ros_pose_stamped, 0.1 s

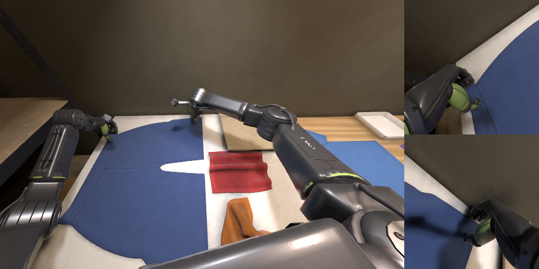R 667 -99 825, 0 0 -100, 100 -8 0, 45, tips 15 17 124, 21 77 125, 4 77 125, -12 78 122, -28 80 110. L 631 321 825, -1 -1 -100, -100 8 1, 46, tips 15 -16 124, 21 -77 125, 4 -78 125, -12 -78 122, -28 -80 110. Base. Head -12 48. Camera 101 -16 1326, 65 -14 -75, -22 -98 0
right_pose: {position: {x: 0.6666, y: -0.0989, z: 0.8251}, orientation: {x: -0.736, y: -0.677, z: 0.002, w: 0.001}}
right_gripper: {position: 0.0452}
right_thumb: {thumb_x: 0.0152, thumb_y: 0.0169, thumb_z: 0.1242}
right_index: {index_x: 0.0208, index_y: 0.0769, index_z: 0.1252}
right_middle: {middle_x: 0.0040, middle_y: 0.0773, middle_z: 0.1253}
right_ring: {ring_x: -0.0122, ring_y: 0.0780, ring_z: 0.1217}
right_little: {little_x: -0.0277, little_y: 0.0803, little_z: 0.1096}
left_pose: {position: {x: 0.6309, y: 0.3207, z: 0.8249}, orientation: {x: 0.680, y: -0.734, z: -0.002, w: 0.007}}
left_gripper: {position: 0.0460}
left_thumb: {thumb_x: 0.0153, thumb_y: -0.0164, thumb_z: 0.1242}
left_index: {index_x: 0.0207, index_y: -0.0770, index_z: 0.1252}
left_middle: {middle_x: 0.0043, middle_y: -0.0778, middle_z: 0.1251}
left_ring: {ring_x: -0.0121, ring_y: -0.0780, ring_z: 0.1216}
left_little: {little_x: -0.0275, little_y: -0.0799, little_z: 0.1095}
base: {forward: 0.0000, left: 0.0000, turn_left: 0.000}
head: {pan: -0.217, tilt: 0.839}

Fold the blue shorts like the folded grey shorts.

right_pose: {position: {x: 0.6676, y: -0.0991, z: 0.8188}, orientation: {x: -0.736, y: -0.677, z: 0.001, w: 0.000}}
right_gripper: {position: 0.0454}
right_thumb: {thumb_x: 0.0153, thumb_y: 0.0166, thumb_z: 0.1243}
right_index: {index_x: 0.0208, index_y: 0.0775, index_z: 0.1249}
right_middle: {middle_x: 0.0033, middle_y: 0.0773, middle_z: 0.1251}
right_ring: {ring_x: -0.0122, ring_y: 0.0784, ring_z: 0.1216}
right_little: {little_x: -0.0277, little_y: 0.0802, little_z: 0.1096}
left_pose: {position: {x: 0.6308, y: 0.3207, z: 0.8184}, orientation: {x: 0.678, y: -0.735, z: -0.001, w: 0.007}}
left_gripper: {position: 0.0462}
left_thumb: {thumb_x: 0.0154, thumb_y: -0.0162, thumb_z: 0.1242}
left_index: {index_x: 0.0207, index_y: -0.0776, index_z: 0.1249}
left_middle: {middle_x: 0.0043, middle_y: -0.0779, middle_z: 0.1251}
left_ring: {ring_x: -0.0121, ring_y: -0.0779, ring_z: 0.1215}
left_little: {little_x: -0.0274, little_y: -0.0797, little_z: 0.1095}
